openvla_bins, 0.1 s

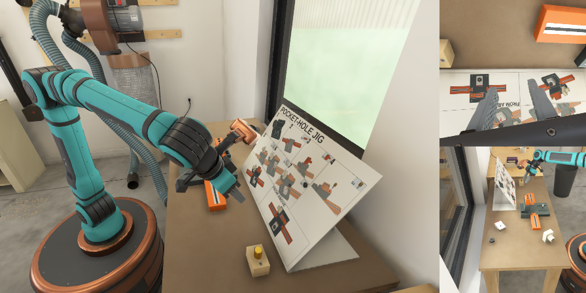R 42 124 560, 49 59 64, -48 -43 76, 44. Camera 512, -4 -86 -50

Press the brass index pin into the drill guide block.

130 134 120 129 140 135 102
